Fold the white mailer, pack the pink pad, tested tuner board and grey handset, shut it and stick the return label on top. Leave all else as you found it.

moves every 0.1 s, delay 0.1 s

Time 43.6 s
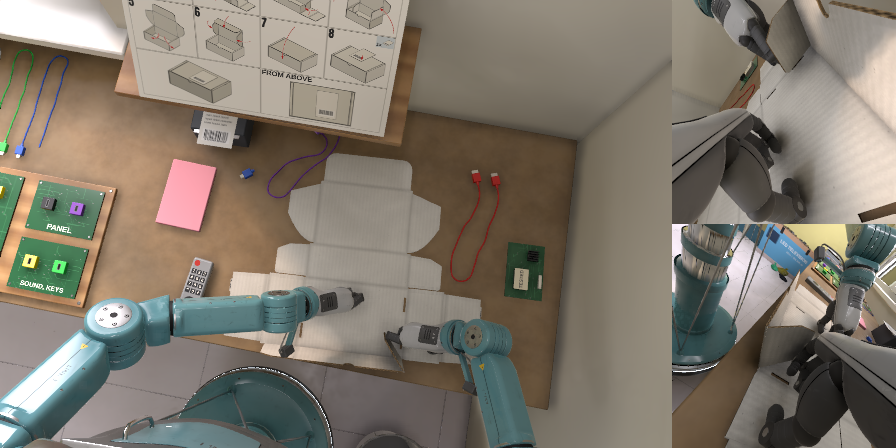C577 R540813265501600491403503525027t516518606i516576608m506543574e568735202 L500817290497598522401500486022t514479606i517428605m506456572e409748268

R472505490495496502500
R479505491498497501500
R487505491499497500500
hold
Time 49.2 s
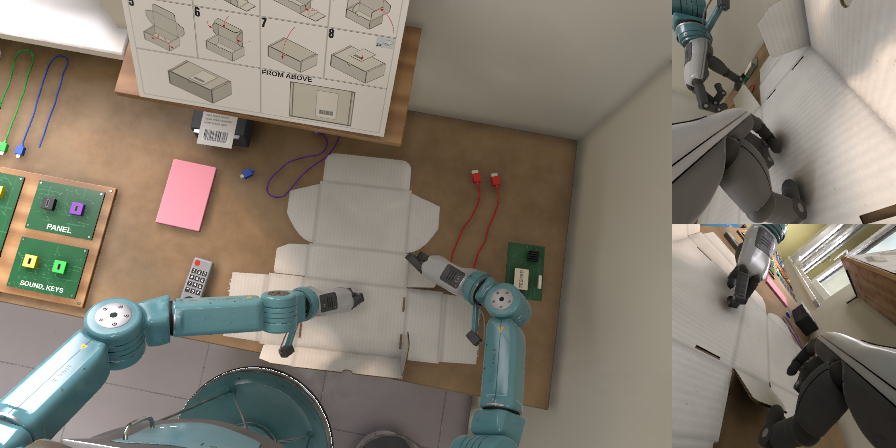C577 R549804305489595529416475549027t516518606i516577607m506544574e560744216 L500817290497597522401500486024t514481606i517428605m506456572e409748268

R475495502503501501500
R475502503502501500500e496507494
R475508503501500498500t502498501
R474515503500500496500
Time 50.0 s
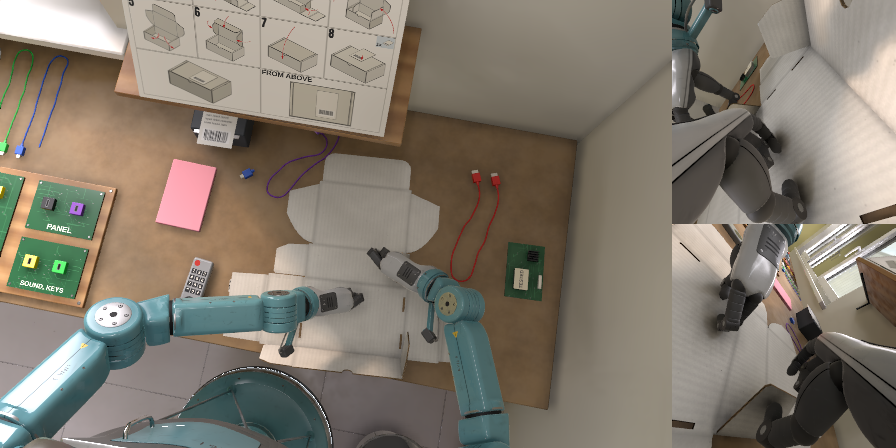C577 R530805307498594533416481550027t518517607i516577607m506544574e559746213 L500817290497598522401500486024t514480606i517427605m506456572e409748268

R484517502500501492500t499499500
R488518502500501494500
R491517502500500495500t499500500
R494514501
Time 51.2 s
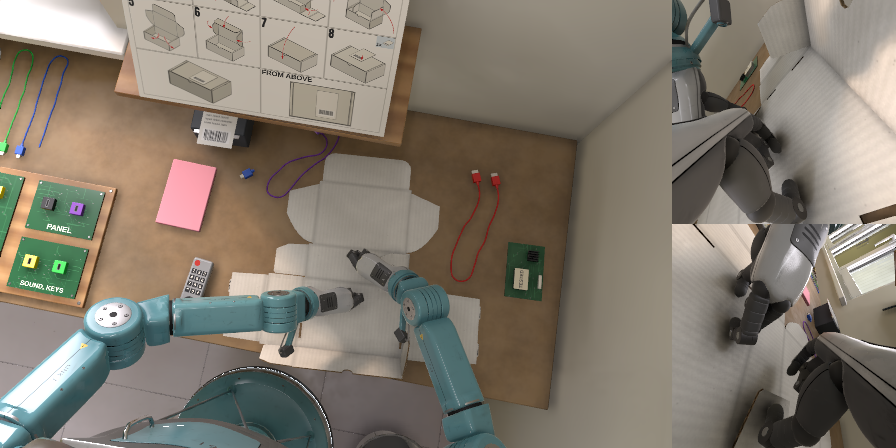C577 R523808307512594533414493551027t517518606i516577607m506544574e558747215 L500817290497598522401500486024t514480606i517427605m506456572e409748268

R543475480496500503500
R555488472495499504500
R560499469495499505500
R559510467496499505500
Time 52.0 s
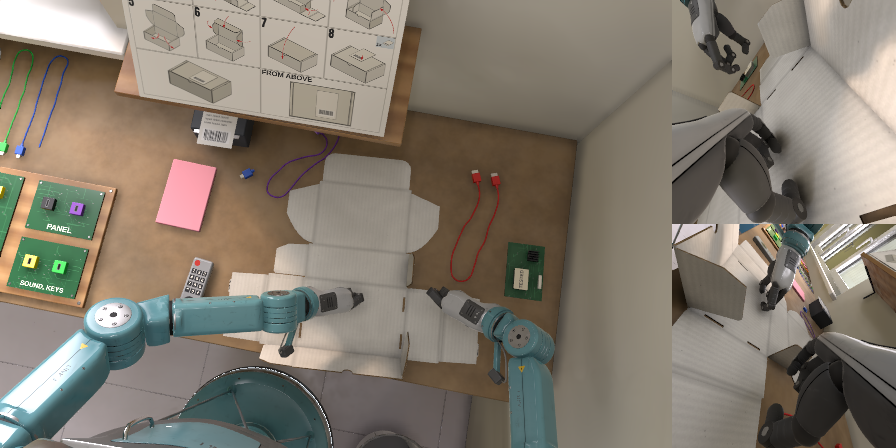C577 R563803284502597523414490551027t517518606i516577607m506544574e570732200 L500817290497598522401500486024t514480606i517427605m506456572e409748268

R524529483498499501500
R512523492
R504517498
R500511500
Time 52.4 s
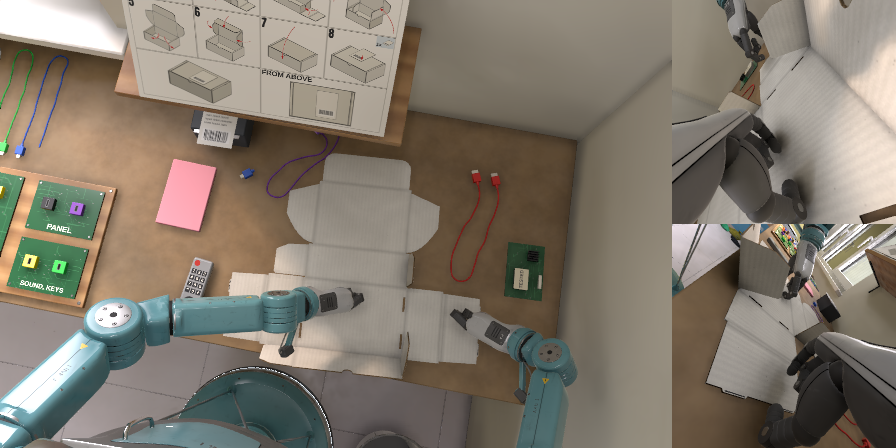C577 R574814275499598520414489550027t517518606i516577607m506544574e567738202 L500817290497598522401500486024t514480606i517427605m506456572e409748268

R498508501
R497504502
R494503502t500499500
R494503501t500499500
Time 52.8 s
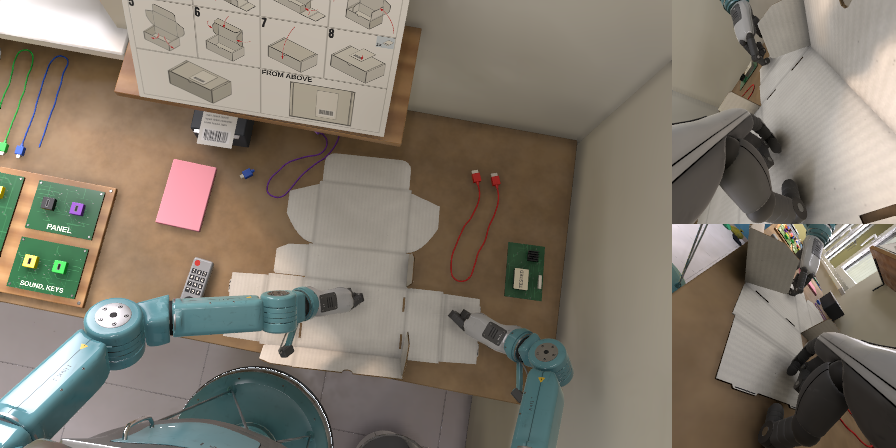C577 R574817275500598520414490550027t516518606i516577607m506544574e566739203 L500817290497597522401500486024t514480606i517427605m506456572e409748268

R494503501
hold
R498503500t500499500
hold
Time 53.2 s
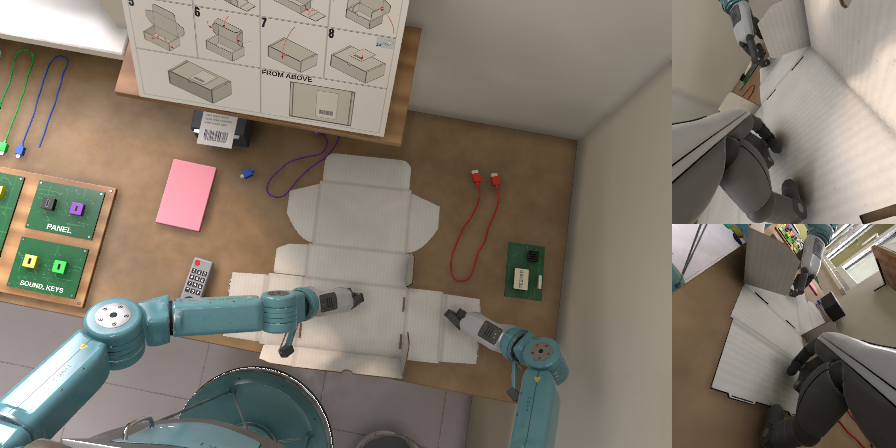C577 R572817276500598520414490550027t516517606i516577607m506544574e566739202 L500817290497598522401500486024t514480606i517427605m506456572e409748268

hold
R498501500
R498499500t501500500
R499495501502501503500t502500500
R499491501504501506500
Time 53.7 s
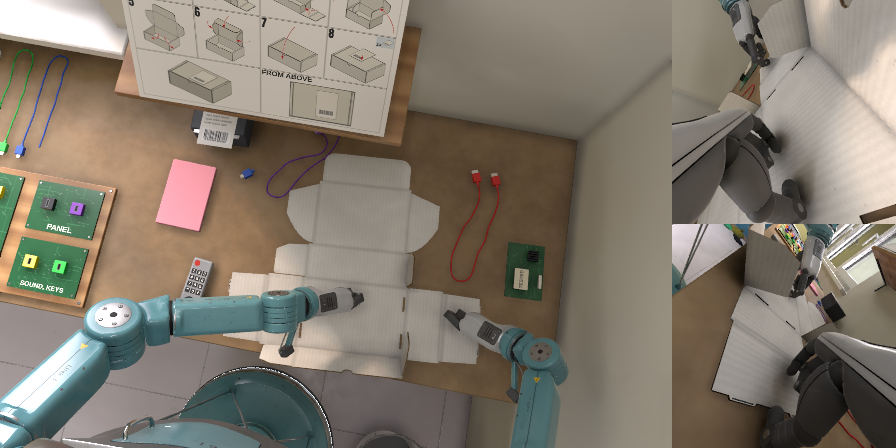C577 R571817276500598520414490550028t515517607i516577607m506544574e566739202 L500817290497598522401500486024t514481606i517427605m506456572e409748268

R498486501505500509500
R496483501506500511500t502501500
R492482501506500510500
R488483501505500509500t502502499
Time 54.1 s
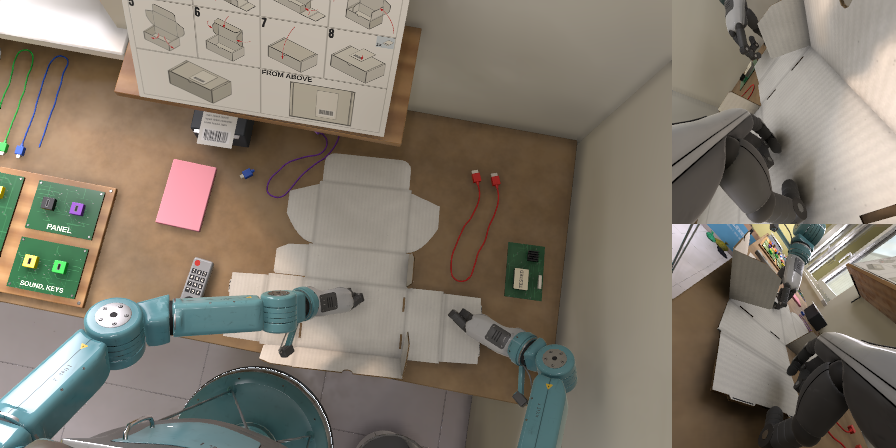C577 R571810276488595528417475550029t516516607i516577607m506544574e566738201 L500817290497598522401500486024t514481606i517427605m506456572e409748268

R485484502505500509500t502503498
R483485503504500509500e497503492
R479486504501500504500t503504499
R475486504497499498500
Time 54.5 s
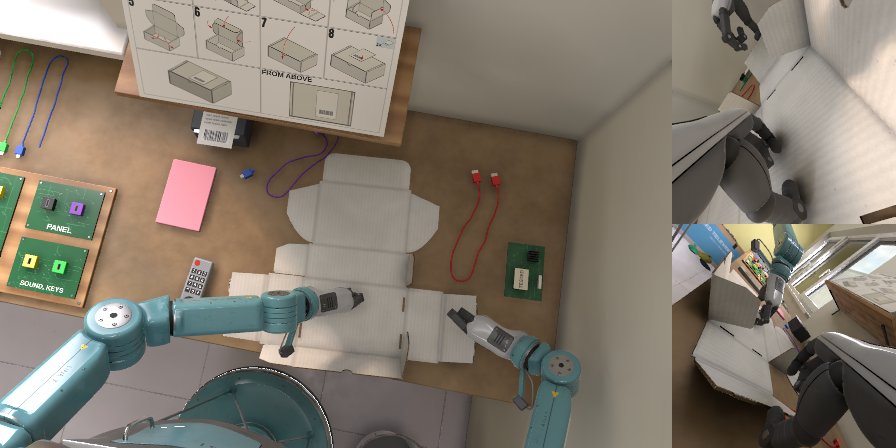C577 R567802276479592533420464548028t515517607i516577607m506544574e567737197 L500817290497597522401500486024t514481606i517427605m506456572e409748268

R471481504494496497500
R468474504492493498500
R465472504492491498500t500499500
R461476504492491499500t499499500
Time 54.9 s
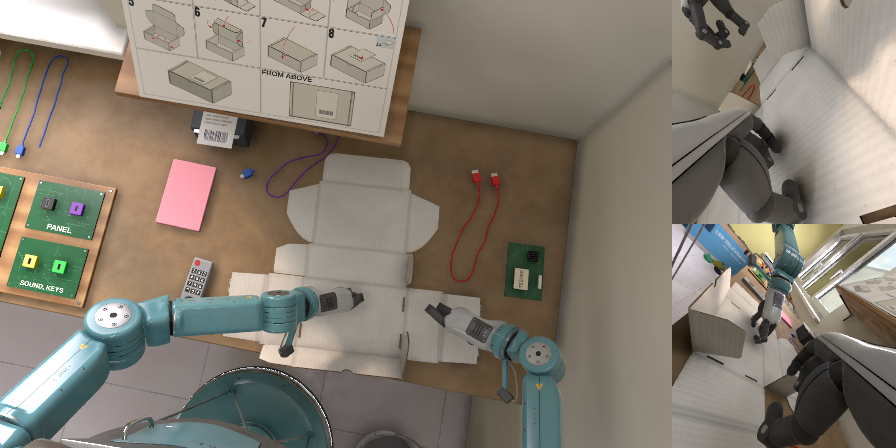C577 R554792277482596523415473545026t518519606i516577607m506544574e571729194 L500817290497598522401500486024t514481606i517427605m506456572e409748268

R458482505491491498500
R456487505491492497500t499499500
R455493506493494496500
R458497505494496496500
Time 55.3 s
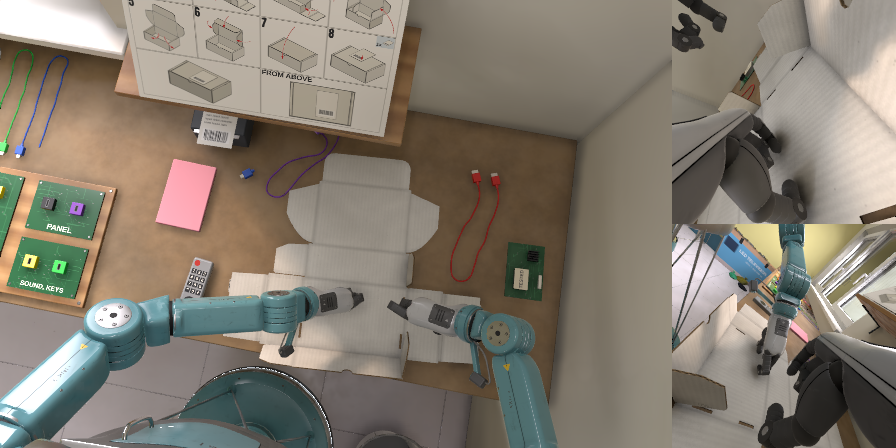C577 R536785278484598509409482537027t517518606i516577607m506544574e572725199 L500817290497598522401500486024t514481606i517427605m506456572e409748268

R482493502
R509486499
R521482494
R518482490
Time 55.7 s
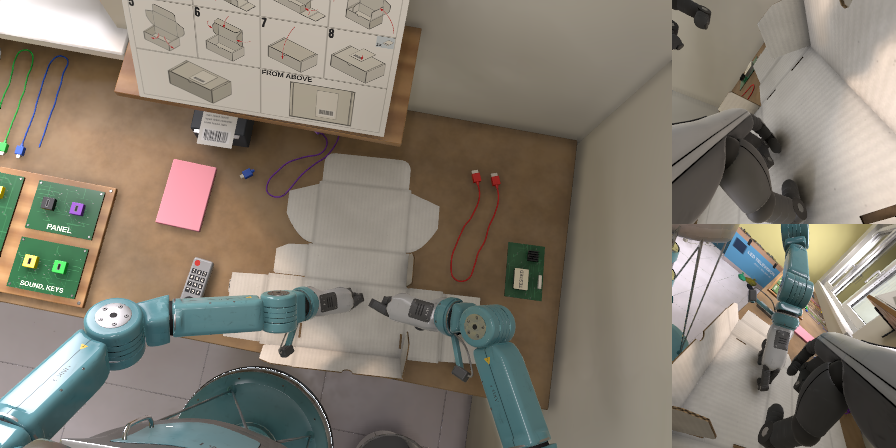C577 R531781278487599505407486535027t517518606i516577607m506544575e572726203 L500817290497598522401500486024t514481606i517427605m506456572e410748268

R510489492
R504496498
hold
hold
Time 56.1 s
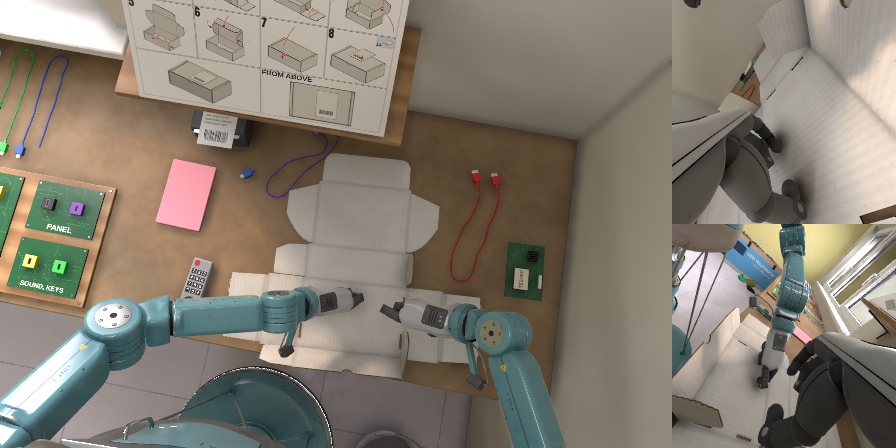C577 R535777276487599505407486535027t517518606i516577607m506544575e575719200 L500817290497598522401500486024t514481606i517427605m506456572e409748268

hold
hold
hold
R502501501
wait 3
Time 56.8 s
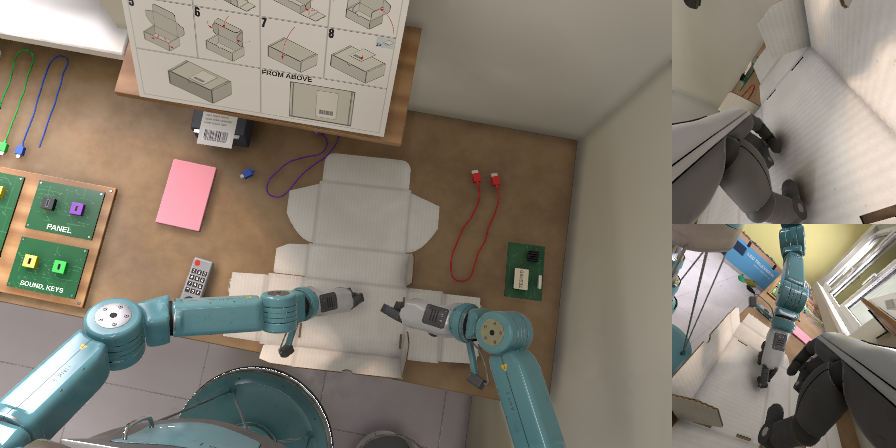C577 R535777276487599505407486535027t517518606i516577607m506544575e575719200 L500817290497598522401500486024t514481606i517427605m506456572e409748268

R509507500501502499500
R520515500503504499500
R534525500506507499500
R545533501508509498500e498505488
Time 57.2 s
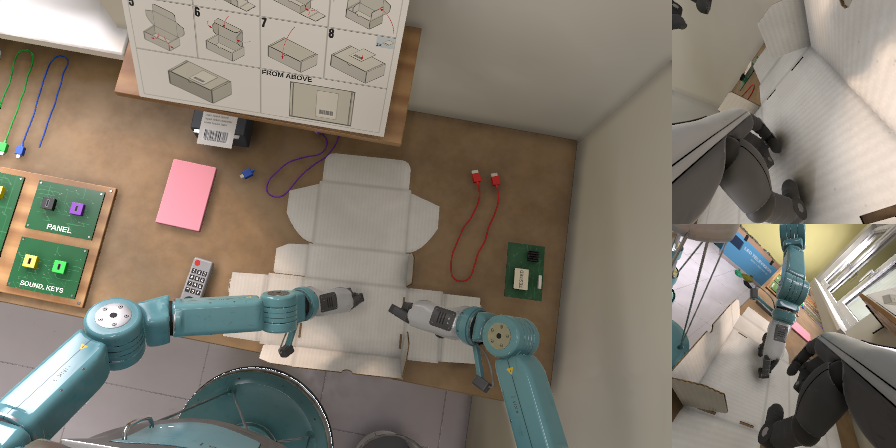C577 R541781276488599508409485538027t517518606i516577607m506544575e575719198 L500817290497598522401500486024t514481606i517427605m506456572e409748268

R553539501510511497500
R555541500510511497500
R552541500509511497500
R544540501508509497500
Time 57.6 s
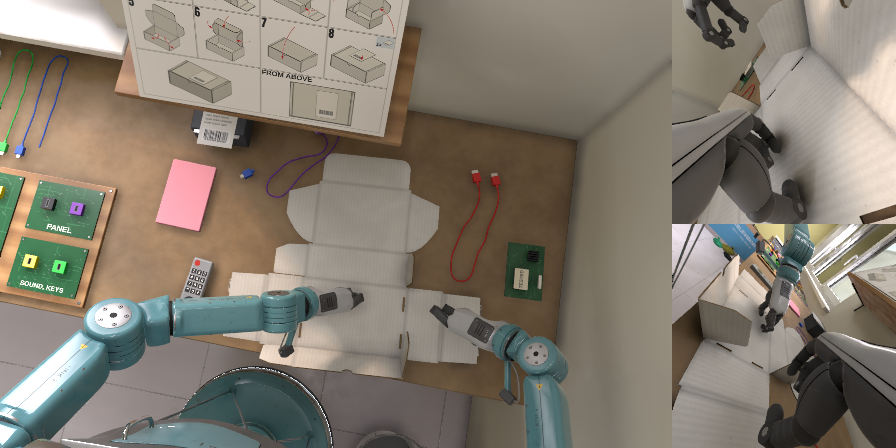C577 R563797276493597523415482550027t517518606i516577607m506544575e573724194 L500817290497598522401500486024t514481606i517427605m506456572e409748268

R529539501505506498500
R516534501503504499500
R506526501
R501517501
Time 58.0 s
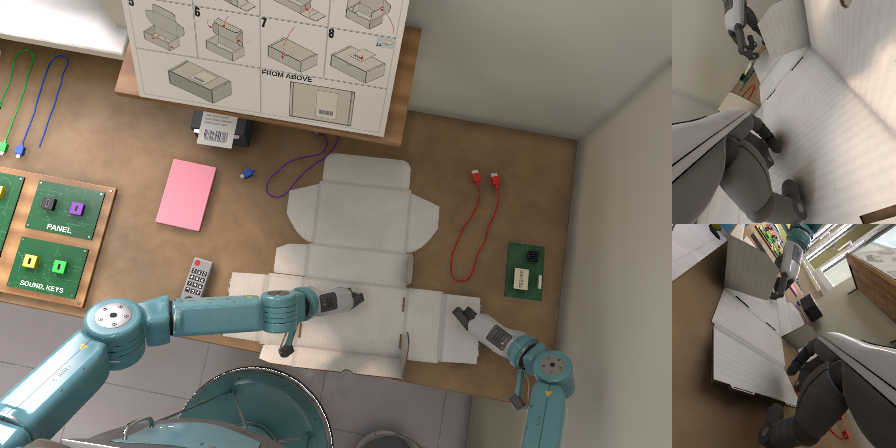C577 R574812277497595531419480555027t517518606i516577607m506544575e567736197 L500817290497598522401500486024t514481606i517427605m506456572e409748268

R495509502
R490503503
R491498502
R495493501
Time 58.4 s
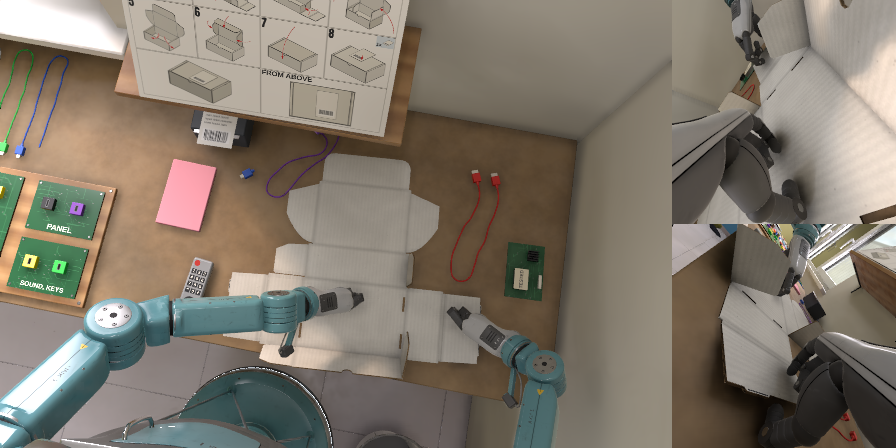C577 R571815277498595531419480555027t517518606i516577607m506544575e566739198 L500817290497598522401500486024t514481606i517427605m506456572e409748268

R496489501501500502500
R494486501503500504500
R491484501504500506500
R489483502504500506500
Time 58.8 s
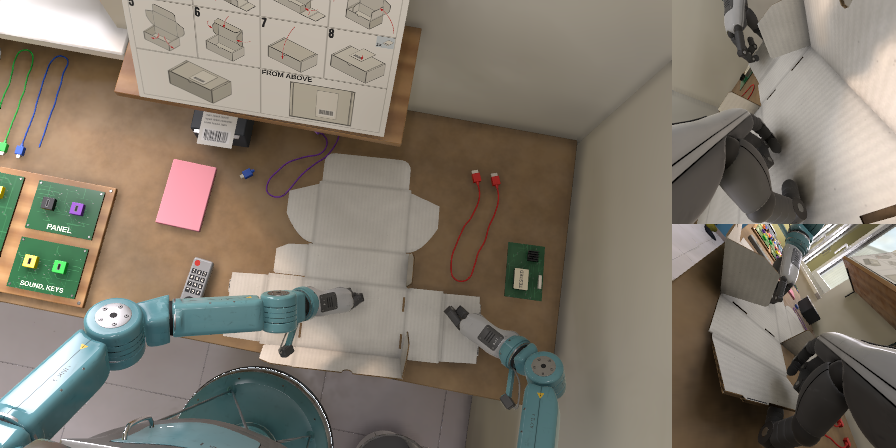C577 R568810277494594533420476555027t516518606i516577607m506544575e567737195 L500817290497598522401500486024t514481606i517427605m506456572e409748268

R487485502503500504500
R485486502502500503500
R487488502500499501500t499500500
R489487502498499499500
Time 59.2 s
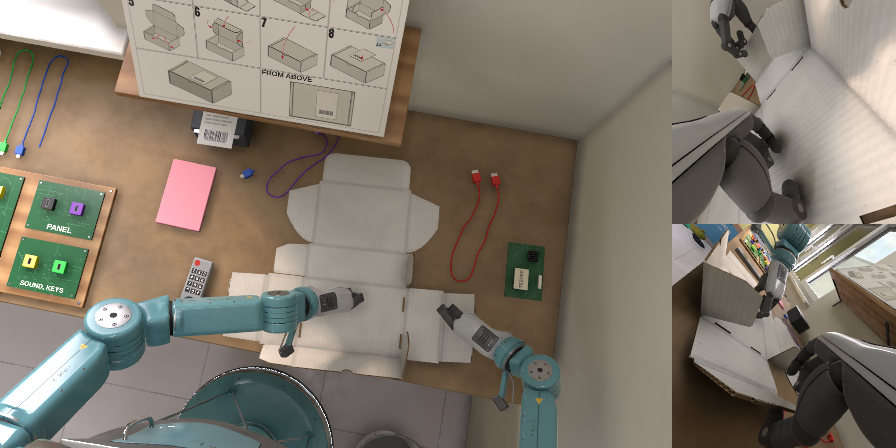C577 R563803278489592537421469554027t516517606i516577607m506544575e568734191 L500817290497598522401500486024t514481606i517427605m506456572e409748268

R484478502496495500500e508483500
R475468503493490502500
R467469503490488502500
R462475504489487501500
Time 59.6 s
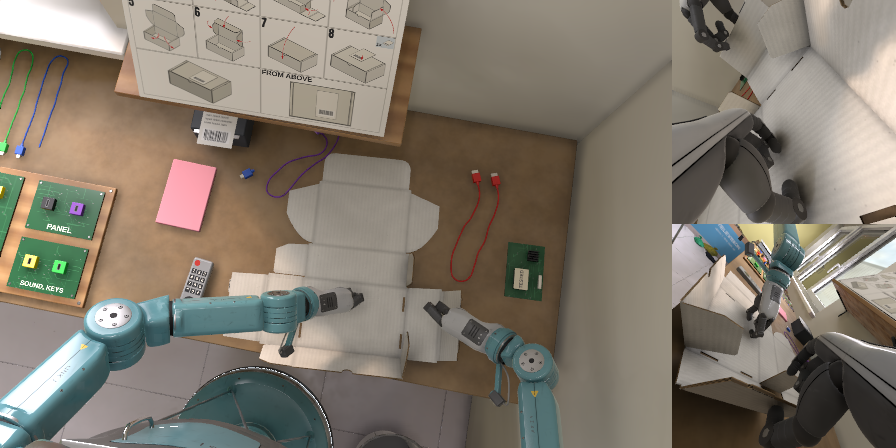C577 R554792278486595528417473548028t516517607i516577607m506544575e572726192 L500817290497598522401500486024t514481606i517427605m506456572e409748268

R458483504488487500500t501500500
R455488504488488499500
R454494505490492497500
R458497505493495496500
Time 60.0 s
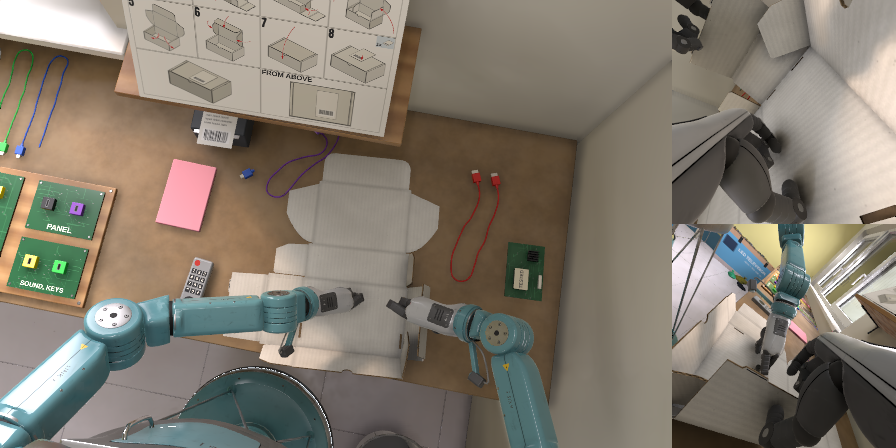C577 R535785279484598509409482536028t516517607i516577607m506544575e573725200 L500817290497598522401500486024t514481606i517427605m506456572e409748268

R482493502
R508486499
R520482494
R518482490500500500500t500501500
